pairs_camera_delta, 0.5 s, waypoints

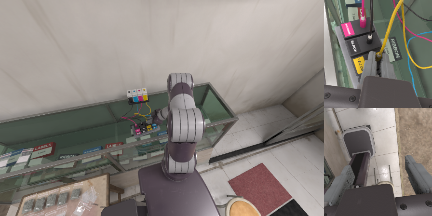R 407 535 218, 0 63 78, 28 75 -60, 94. L -92 90 835, -70 34 63, 14 -80 58, 11. Base. Head 74 51. Camera 787, 0 -63 -78

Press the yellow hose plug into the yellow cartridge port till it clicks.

R: position x=+0 y=+1 z=-1 | L: position x=-1 y=+14 z=+14 rotation rx=-0.1 ry=+2.1 rz=-1.1 grip=-11 | base forward=+0 left=+0 turn_left=+0.0
